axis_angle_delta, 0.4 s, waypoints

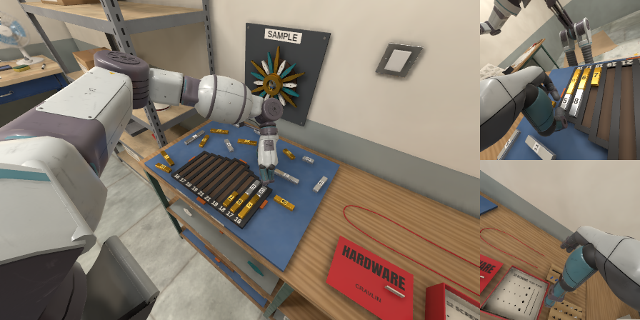R 557 -414 319, 0 0 -100, 100 0 0, 119, tips 21 -14 152, 30 130 154, 6 130 155. L 577 264 74, -8 -9 -99, 73 67 -12, 9, tips 24 -37 133, 26 -79 135, 9 -55 93. Base. Head 39 44. Camera 168 51 618, 56 45 -70, 63 -78 0

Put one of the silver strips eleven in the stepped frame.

right position: 0.0 0.0 0.1; rotation: 0.74 -0.65 0.16 0.2
left position: 7.9 -3.4 0.0; rotation: 0.02 -0.01 -1.00 27.4; gripper: 0.8; thumb: 0.0 -0.1 0.0; index: 0.0 0.0 0.0; middle: 0.0 0.0 0.0
base: 0.0 0.0 0.0
